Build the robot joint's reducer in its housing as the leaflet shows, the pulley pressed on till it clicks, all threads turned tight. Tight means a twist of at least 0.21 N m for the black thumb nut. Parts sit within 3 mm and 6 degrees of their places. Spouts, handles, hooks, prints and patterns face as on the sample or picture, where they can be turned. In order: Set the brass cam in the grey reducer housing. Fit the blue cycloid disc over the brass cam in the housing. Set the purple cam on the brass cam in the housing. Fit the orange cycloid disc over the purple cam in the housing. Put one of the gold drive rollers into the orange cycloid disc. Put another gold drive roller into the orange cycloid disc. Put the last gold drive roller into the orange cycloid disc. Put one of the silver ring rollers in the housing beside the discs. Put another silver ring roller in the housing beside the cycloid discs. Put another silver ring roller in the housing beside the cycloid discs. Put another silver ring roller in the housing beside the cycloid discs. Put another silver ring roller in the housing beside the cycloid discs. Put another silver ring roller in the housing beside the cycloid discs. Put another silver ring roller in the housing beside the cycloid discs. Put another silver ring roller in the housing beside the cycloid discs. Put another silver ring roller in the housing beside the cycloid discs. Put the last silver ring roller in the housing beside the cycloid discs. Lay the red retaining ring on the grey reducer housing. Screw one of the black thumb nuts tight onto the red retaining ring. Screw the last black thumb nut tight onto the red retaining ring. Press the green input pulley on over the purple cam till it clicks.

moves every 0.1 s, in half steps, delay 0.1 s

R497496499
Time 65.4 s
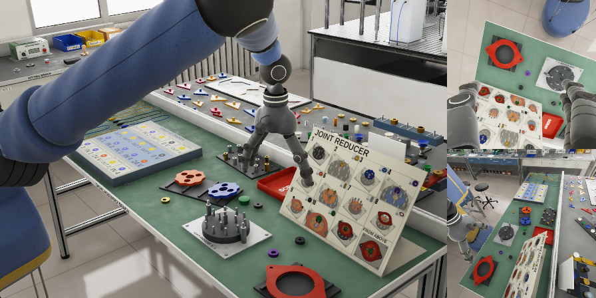C524 R524652549500600500422500562152t500408677i515590678m485590678e499528449

B502503501
B506511504
B510521507
R492496508 B515531511
B521540514
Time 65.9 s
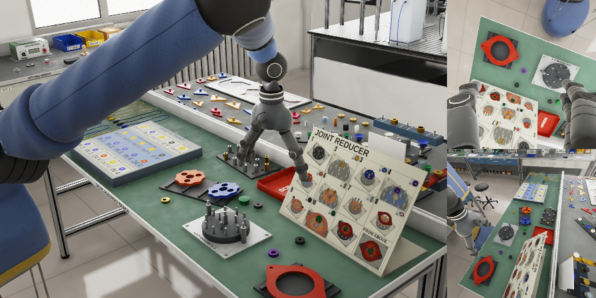C524 R520652561499600500420499560152t500408677i515590678m485590678e496527462

B524546516
B527552519
B529557520
B529558520
B529558521
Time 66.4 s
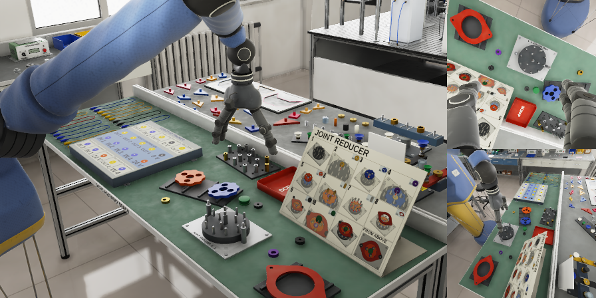C524 R501652604499600500416500555152t500408677i515590678m485590678e485527502

B527554520
B526551519
B522543516
B518536513
B514527509
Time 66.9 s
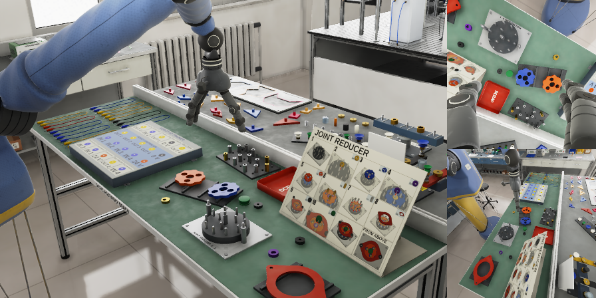C524 R482652641500600500413500549152t500408677i515590678m485590678e473528537

B509516506
B504507503
B504506503
B510513505
B518523509
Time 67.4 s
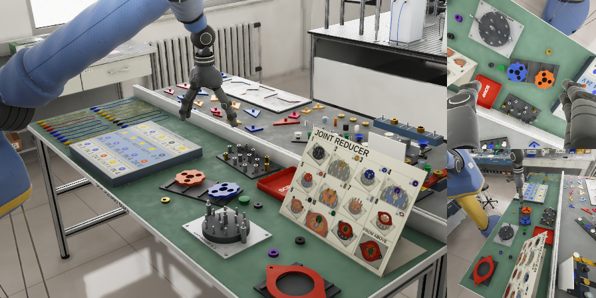C524 R478652650499600501412499547152t500408677i515590678m485590678e470528548

B524532512
B529539515
B533545518
B536549520
B538551521
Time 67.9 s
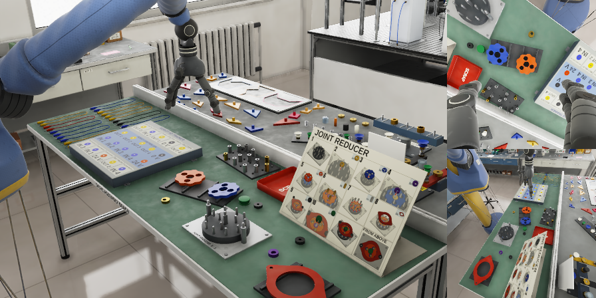C524 R460652688499600500409500542152t500408677i515590678m485590678e459527585

B538552522
B538552521
B535548519
B532543518
B527536516
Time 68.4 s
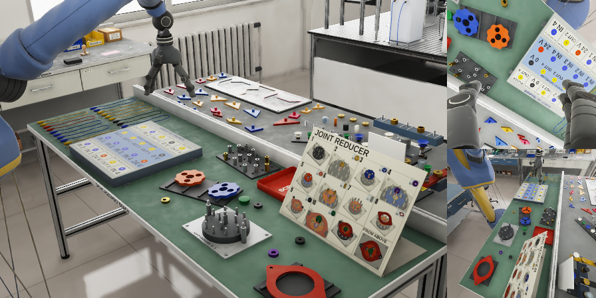C524 R436652729500600499406500535152t500408677i515590678m485590678e443528626

B522529512
B515519508
B508510504
hold
hold
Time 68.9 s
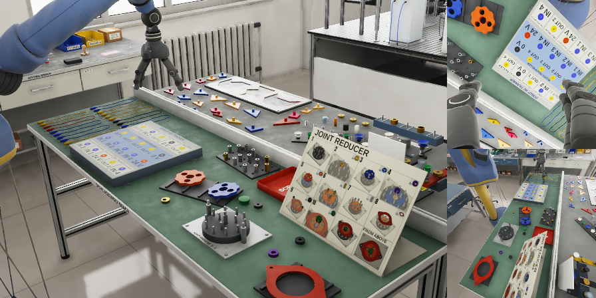C524 R428652743500600500405500532152t500408677i515590678m485590678e437528640

hold
hold
hold
hold
R498496496
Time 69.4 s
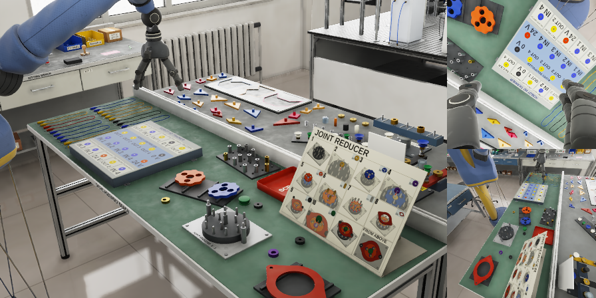C524 R427652744500600500405500532152t500408677i515590678m485590678e437527641

hold
hold
hold
hold
hold
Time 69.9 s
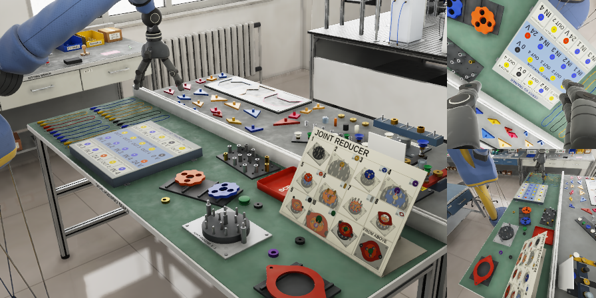C524 R428652743499600500405500532152t500408677i515590678m485590678e437528640

hold
R498498495500502500500t500501500i500499500m500499500
R498504481500514500500t500509500i500491500m500491500
R499514463500524500500t500512500i500488500m500488500
R504524439500530500500t500511499i500489499m500489499
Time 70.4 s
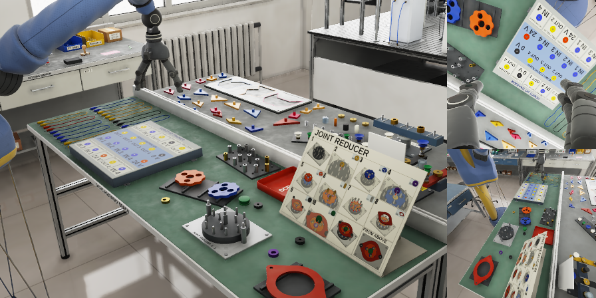C524 R428653740499600500408500539147t500414677i515584679m485584679e438529638

R506532419500532500500t500508499i500490499m500490499
R505536408499530498500t500506500i500489500m500489500
R504536409499530498500t500506500i500488500m500488500
R502532420500526500500t500506500i500488500m500488500
R500524436498520501500t500507500i500488500m500488500
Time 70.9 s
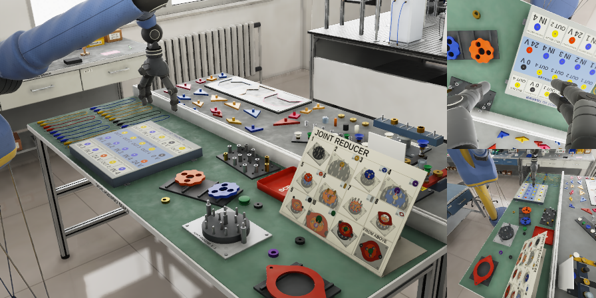C524 R430664716499600501424499565113t500428677i515564678m485564678e446549612

R502522445497518499500t500508500i500488500m500488500e507546451
R502522445497518499500t500509500i500488500m500488500e493512450
R503522442499518498500t500509500i500488497m500488497e479478452
R501522438499518498500t500509500i500488491m500488491e470456461
R502524431497522499500t500510500i500487485m500487485e461434465
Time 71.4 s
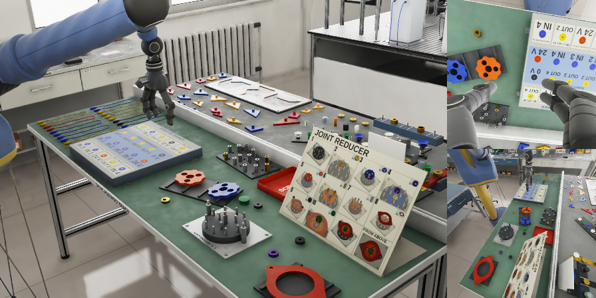C524 R431671701500600500437500577080t500441677i515544674m485544674e442548599

R506530419498526501500t500510500i500488486m500488486e454430459
R508536409500528500500t500511495i500489491m500489491e458456444
R507538403502530499500t500512489i500491496m500491496e461478436
R507538401499532498500t500512485i500497499m500497499e464482439
R506538404499530498500t500512487i500497500m500497500e465482450
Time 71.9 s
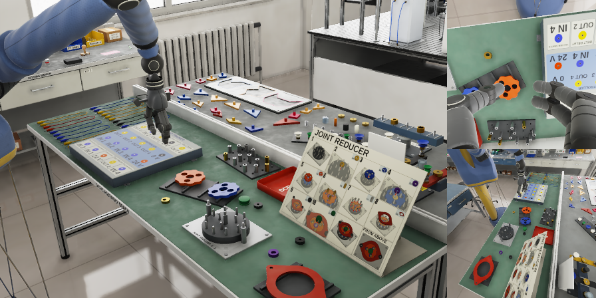C524 R433681676500600500460500592045t500460666i515528660m485528660e430536585

R505538406500530500500t500509492i500498500m500498500e466482454
R506538405500530500500t500507497e466482458
R506542410500530500500t500504500
R505550421497530499500t500496503i500497499m500497499
R503556437497526499500t500502500i500499500m500499500
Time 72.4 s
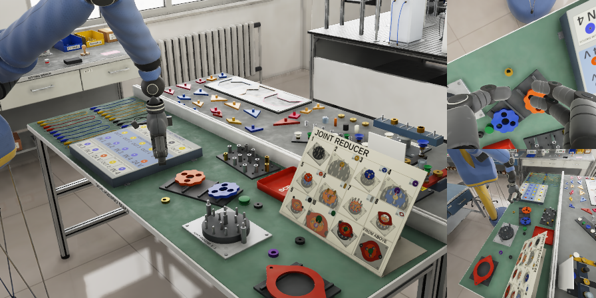C524 R435693654500600500485500599033t500470659i515526660m485526660e423532575

R502562455499516498500
R501562473500508500500i500501500m500501500
R498560486i500501500m500501500
R499554492
R498542496499500498500
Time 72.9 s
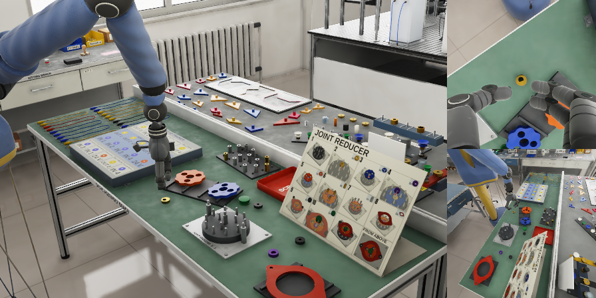C524 R436710645499600500496500600031t500472659i515526660m485526660e427539574

R497528497
R495512498
R497500499
hold
hold
hold
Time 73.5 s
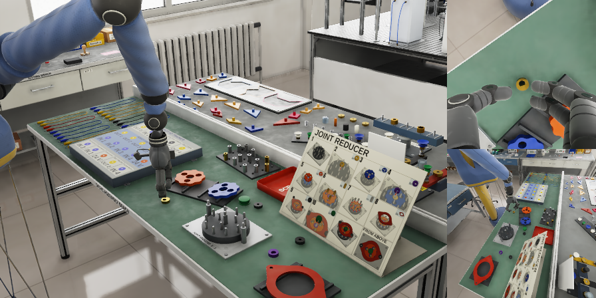C524 R436716645500600499496501600031t500472659i515526660m485526660e431544576

hold
R496494502
hold
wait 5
R497510499500502500500
R497522499500506500500
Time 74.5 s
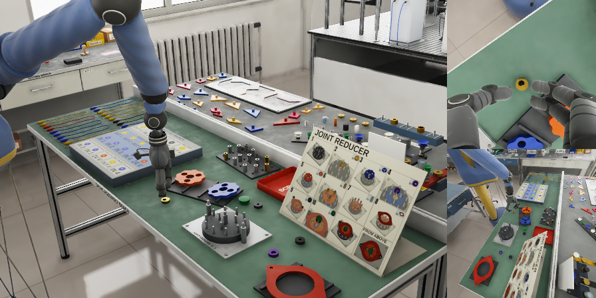C524 R436715645500600499497501600031t500472659i515526660m485526660e431545576

R500530500
R498532501
R497532499
R497528499
R497516499
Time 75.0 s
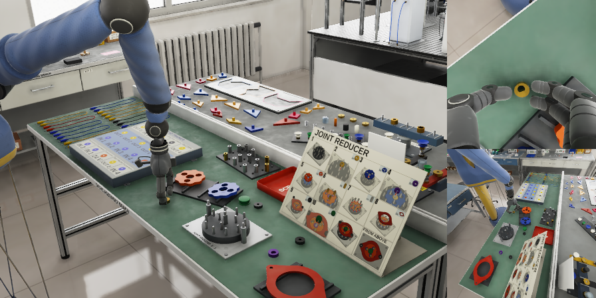C524 R436725645499600499499501600031t500472659i515526660m485526660e435552578

hold
R497500499
hold
Ri500500501m500500501
hold
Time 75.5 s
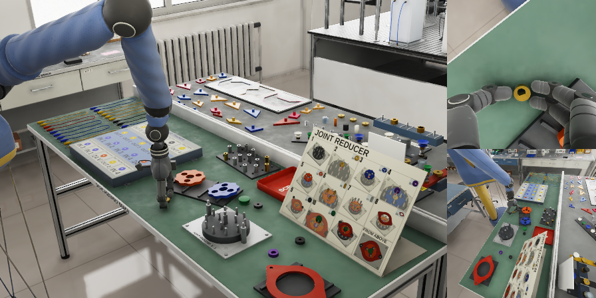C524 R436726645500600500499500600031t500473658i515526660m485526660e436553579

hold
hold
Ri500501501m500501501
Rt500501500
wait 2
R497494499t500505500i500496501m500496501
R497490499
Rt500504500i500495500m500495500
Rt500503500i500494499m500494499
Rt500498500i500494500m500494500
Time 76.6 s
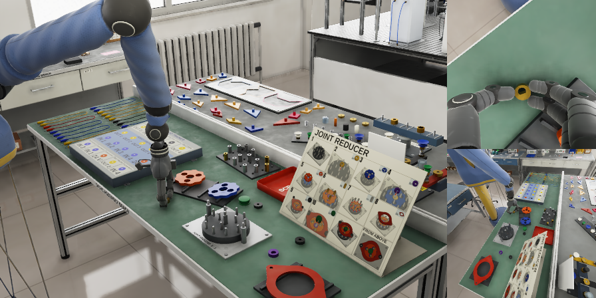C524 R436725645500600499499501600021t500477659i515521660m485521660e435552578

Ri500495500m500500499
Rt500501499i500500499m500499499
Rt500504498i500500498m500499498
Rt500503499i500501499
Ri500499500m500498500
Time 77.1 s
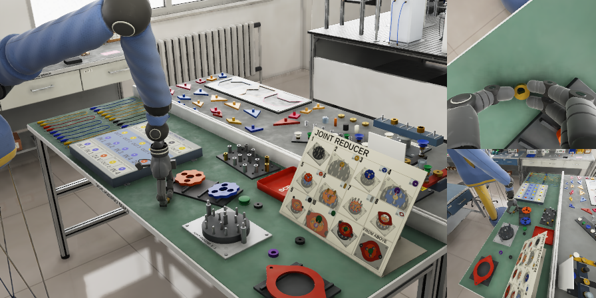C524 R436725645500600499499501600020t500477658i515519660m485520660e435552578

Rt500502500
hold
Rm500497499
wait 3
Rt500503499
hold
hold
R498488501i500498499
R498474501
R497454499500504500500i500497499m500496498
R497440497500508500500t500503499
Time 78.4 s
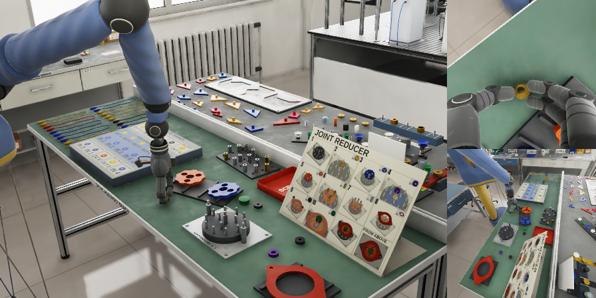C524 R436722645499600499499501600019t500477659i515519660m485519660e434550578

R500430496500518500500
R506426493500530500500
R514428483500536500500
R525436473500536500500
R536452462500536500500
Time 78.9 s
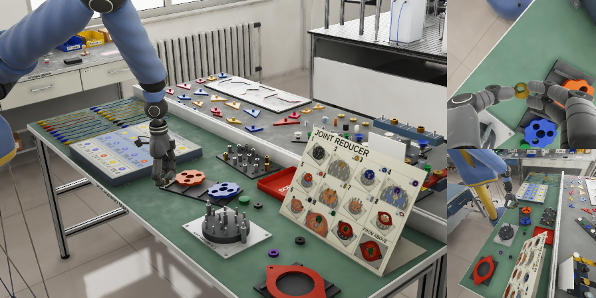C524 R440702641500600499526501596019t500477659i515518660m485519660e421533571

R543470455500534500500
R549484448500534500500
R551492447500536500500
R551496447500536500500
R551496447499534498500
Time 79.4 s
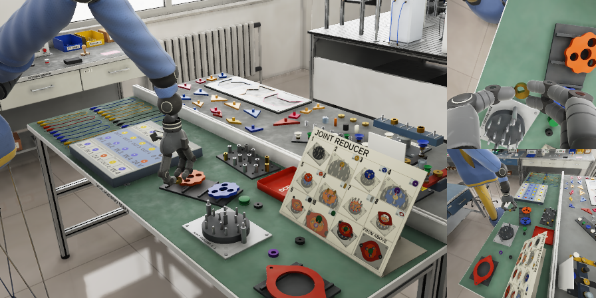C524 R453698628499600500557501582019t500477659i515518660m485519660e415529566

R549496448499534498500
R549496448499536498500
R551496447499536498500
R551496447500536500500
R551496447500534500500
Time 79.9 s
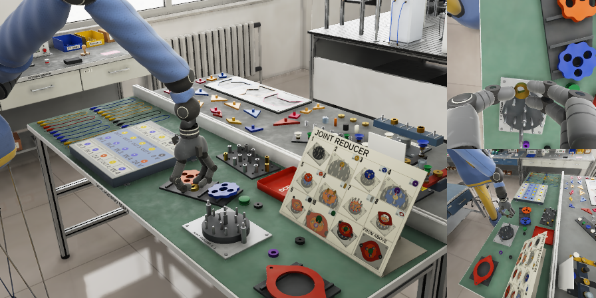C524 R468698613499600500581501558019t500477659i515518660m485519660e412530562

R549496448499534498500
R551496447499536498500
R552498449499536498500
R550502450499534498500
R547508449499530498500
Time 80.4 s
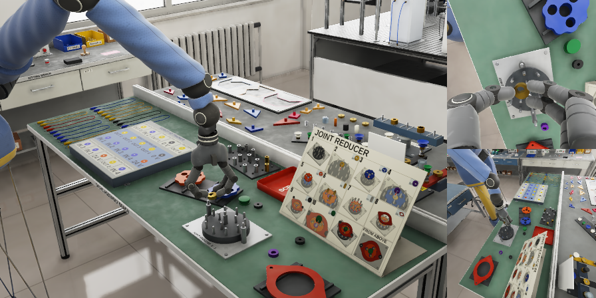C524 R481698601499600500595501532019t500477659i515518660m485519660e412533559

R536518462499518498500
R521524478
R508516492
R501504497
R497498499
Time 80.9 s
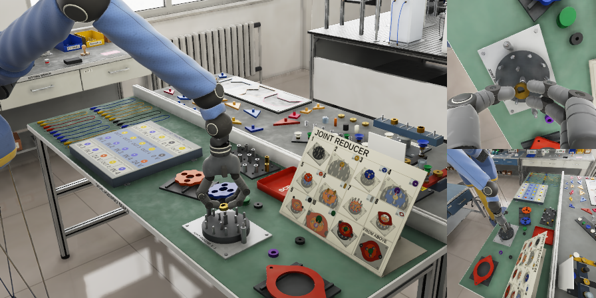C524 R488703593500600500598500521019t500477659i515518660m485519660e415538558

hold
hold
hold
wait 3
R501498502500502504500
R502502504501502508500
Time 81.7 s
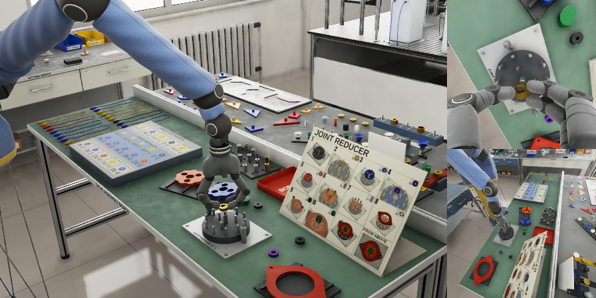C524 R488703593498600500598502520019t500477659i515518660m485519660e416539559

R504504505502500510500
R504506505500500511500
R502516504
R501524502
R498518501
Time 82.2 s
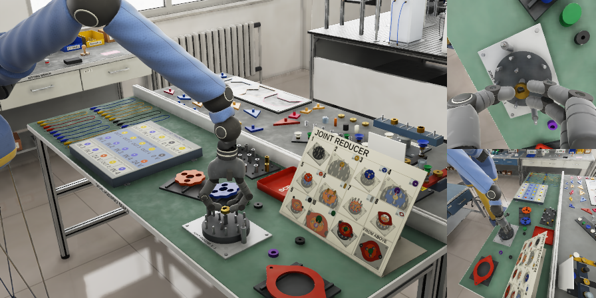C524 R489707594492600500598508520019t500477659i515518660m485519660e420542561

R497510499
R497506499
R498508501
R498504501
hold
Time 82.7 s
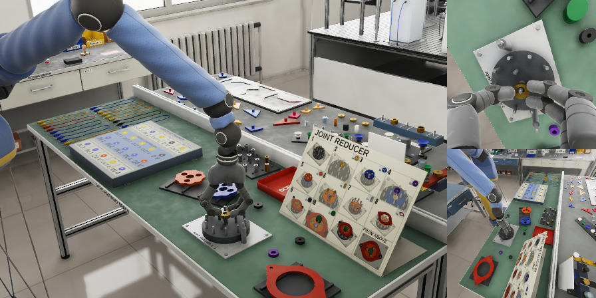C524 R489711594492600500598508520019t500477659i515518660m485519660e422545562

hold
R498508501
R498522501
R498528501
R498524501
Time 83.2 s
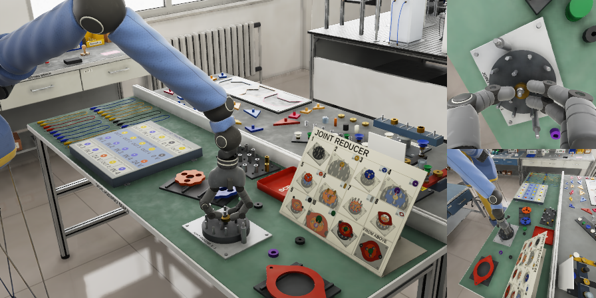C524 R489715594492600500598508520019t500477659i515518660m485519660e423547562

R498512501
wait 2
R498502501t500503499i500499500m500498499
R498500501t500501500m500499500
Rt500499500i500501500m500501500
Rt500498500i500502500m500503500
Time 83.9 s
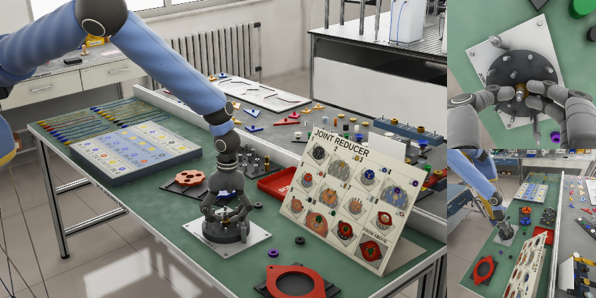C524 R489716594493600500598507521019t500476659i515518660m485518660e424548562

Rt500497500i500503500
Rt500498500
R499498498t500500499
Rt500501500m500503501
Ri500503501
hold
R500498500m500503501
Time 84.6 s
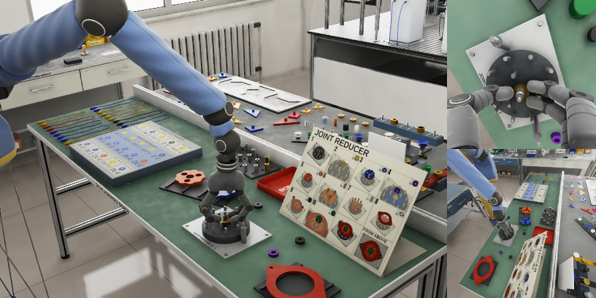C524 R489716594493600500598507521022t500475659i515519660m485520659e424548562

Ri500503501m500504501
hold
Ri500504501
hold
Rm500504501
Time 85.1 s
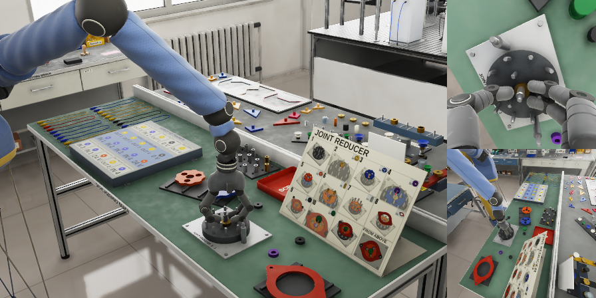C524 R489716594493600501598507520023t500475659i515520660m485521659e424548562

hold
Ri500504501
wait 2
R502480499
R502460499t500496500i500509501m500507501
R499444498501500502500t500488501i500518501m500516501
R495436504500496500500t500486506i500520512m500520512
R495430519497488499500t500480516i500518516m500518516
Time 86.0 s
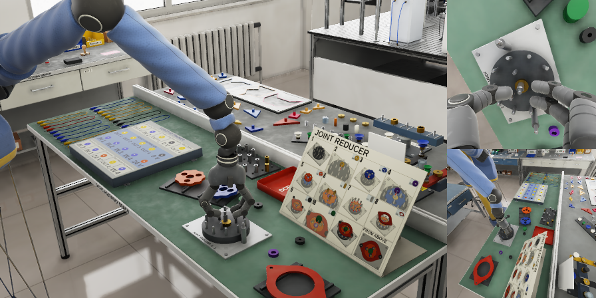C524 R489708594492600501598507521043t500467660i515533662m485533661e420542561

R495432539497482497500t500476515i500521513m500521513
R496450565495478493500t500473509i500523506m500523506
R496472589495476493500i500519502m500518502
R496490600495476493500i500511501m500511501
R495498603497476493500t500496499
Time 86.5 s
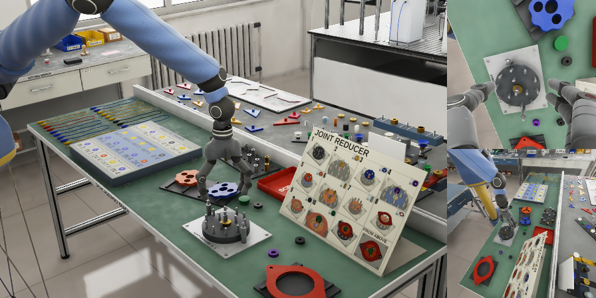C524 R489695610498600496592504539110t500433677i515566678m485565678e420536568

R494498601498478495500t500498500i500501500
R494496601497478493500
R492500602497476493500
R493504597499476492500
R496520585499478494500
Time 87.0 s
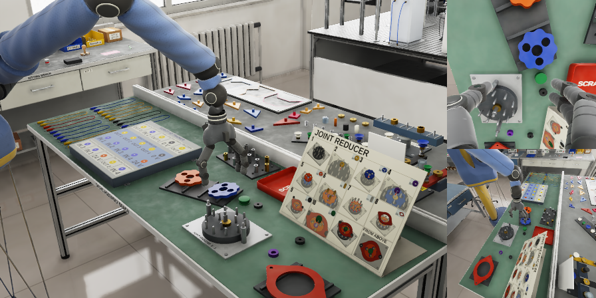C524 R488695637505600493581500558115t500430676i515568678m485568678e429541577

R495536568500482496500
R495548544500490496500
R497552523
R496546511
R496534502
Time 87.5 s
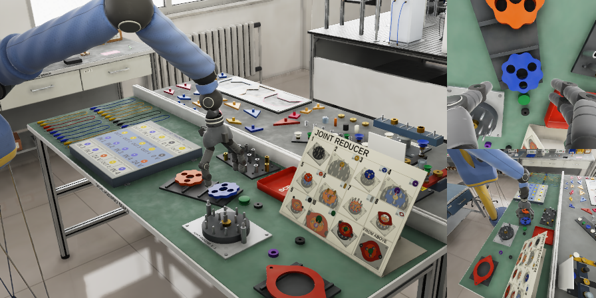C524 R488707651510599493575497566115t500430676i515568678m485568678e438553583

R497516499
R497502499500500500500
hold
hold
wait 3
R500510496
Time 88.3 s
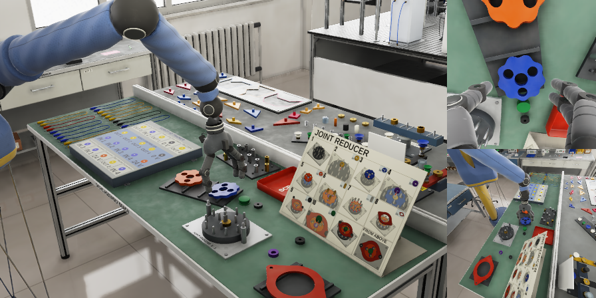C524 R488711651510599493575497566115t500430676i515568678m485568678e439555583

R501524493502500499500
R501532493
R500530496t500506500i500496500m500496500
R498518496i500495500m500495500
R499506498t500505500i500495500m500495500
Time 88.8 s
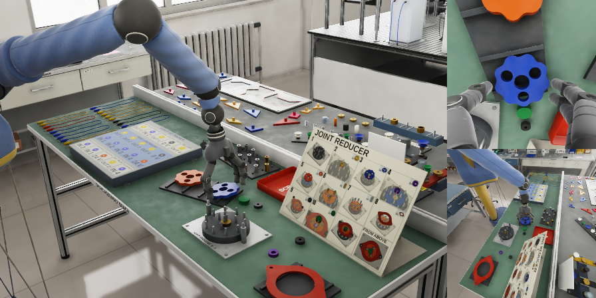C524 R488718650510599494575497566113t500432676i515567678m485567678e440558584

R497498499i500499500m500495500
Rt500497500m500495500
Rm500495500
Rm500495500
Rm500495500
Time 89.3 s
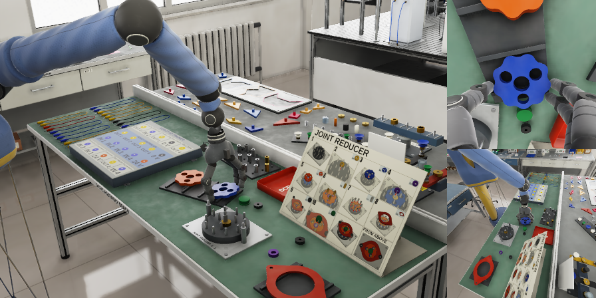C524 R488719650510599494575497566106t500433676i515565678m485559678e441559584

Rm500495500
Rm500495500
Rm500495500
Rt500504500i500499500m500499500
Rt500508501i500496501m500497500
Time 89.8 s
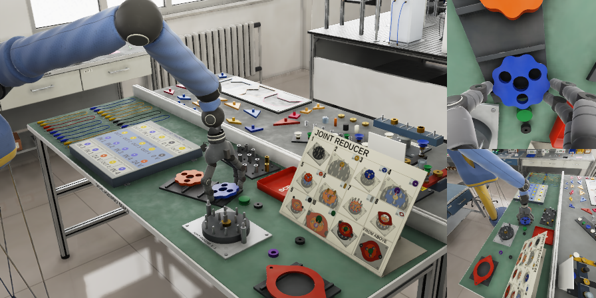C524 R488719650510599494575497566104t500432676i515565678m485553678e441559584

Rt500512501i500493501m500495500
Rt500513501i500492501m500492500
hold
Rt500513500i500491500m500490499
hold
Rt500512500
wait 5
R497488499
